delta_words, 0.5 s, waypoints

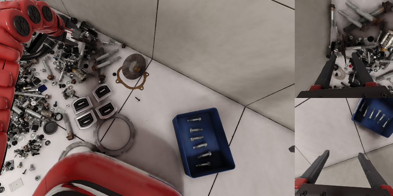R 410 466 -31, 8 100 6, -52 0 85, 80. L -264 612 435, 12 92 37, -26 39 -88, 45. Camera 728, 2 96 29, 100 -2 0

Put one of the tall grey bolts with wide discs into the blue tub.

R right 0 L right 3 down 25 away 9 tipaway 0
